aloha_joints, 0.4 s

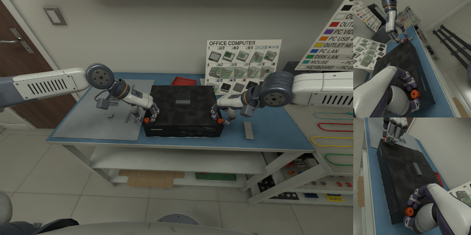R joints 126 51 -133 121 89 -32 21, 488 -149 112, 0 0 -100, 68 73 0, 25, tips 15 27 124, 24 67 125, 6 66 125, -10 41 66, -21 39 60. L joints 102 59 -104 114 112 -51 -30, 470 153 111, 0 0 -100, -22 98 0, 25, tips 15 -27 124, 23 -67 125, 6 -67 125, -10 -40 66, -22 -39 59. Torso joints 600. Base. Head 4 48. Camera 128 6 510, 67 5 -74, 7 -100 0
[1.783, 1.021, -1.813, 1.986, 1.956, -0.891, -0.524, 0.26, 0.015, -0.027, 0.124, 0.023, -0.067, 0.125, 0.006, -0.067, 0.125, -0.010, -0.040, 0.066, -0.022, -0.039, 0.059, 2.207, 0.896, -2.325, 2.117, 1.562, -0.567, 0.370, 0.26, 0.015, 0.027, 0.124, 0.024, 0.067, 0.125, 0.006, 0.066, 0.125, -0.010, 0.041, 0.066, -0.021, 0.039, 0.060, 0.600, 0.000, 0.000, 0.000, 0.071, 0.837]

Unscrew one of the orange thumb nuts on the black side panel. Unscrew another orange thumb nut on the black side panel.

[1.631, 0.868, -1.635, 1.731, 2.209, -1.294, -1.223, 0.26, 0.015, -0.027, 0.124, 0.023, -0.067, 0.125, 0.006, -0.067, 0.125, -0.010, -0.040, 0.065, -0.021, -0.039, 0.060, 1.992, 0.872, -2.026, 2.245, 1.057, -1.096, 1.367, 0.26, 0.015, 0.027, 0.124, 0.023, 0.068, 0.125, 0.006, 0.066, 0.125, -0.010, 0.041, 0.066, -0.021, 0.039, 0.060, 0.599, 0.000, 0.000, 0.000, 0.071, 0.837]
